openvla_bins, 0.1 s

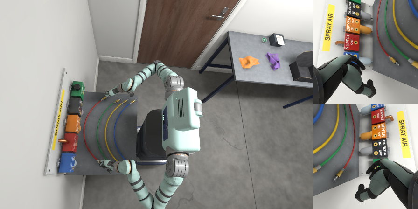R -334 -89 1318, -54 -12 83, -77 48 -43, 22, tips 14 15 91, 14 62 92, 5 37 62. L -324 395 1148, -53 63 56, 79 62 6, 22, tips 14 -15 91, 14 -62 92, 5 -37 63. Base. Camera 1391, 19 -33 -93

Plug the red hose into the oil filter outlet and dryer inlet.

123 130 133 120 136 144 53 128 128 128 128 127 128 128 128 128 124 126 135 136 123 111 55 128 128 128 128 128 128 128 128 128 128 128 128
